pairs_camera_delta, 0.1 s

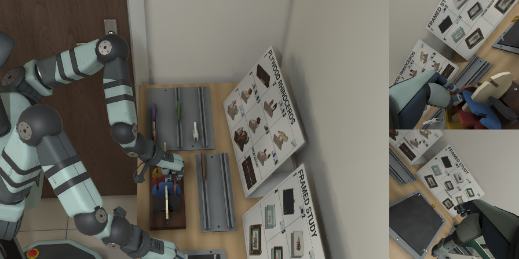R -77 322 1387, -1 65 76, 100 -4 5, 81, tips 13 -10 103, 18 89 104, 3 90 105, -11 90 102. L -60 147 1713, 5 61 79, -99 11 -2, 0, tips 13 -31 105, 13 -47 106, 6 -37 57, -8 -35 51. Base. Camera 1522, 1 -65 -76

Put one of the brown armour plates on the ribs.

R: position x=+0 y=+0 z=+0 rotation rx=+0.0 ry=+0.0 rz=+0.0 | L: position x=+0 y=+0 z=+0 thumb thumb_x=+0 thumb_y=+1 thumb_z=+0 index index_x=+0 index_y=+0 index_z=+0 middle middle_x=+0 middle_y=+0 middle_z=+0 ring ring_x=+0 ring_y=+0 ring_z=+1 | base forward=+0 left=+0 turn_left=+0.0
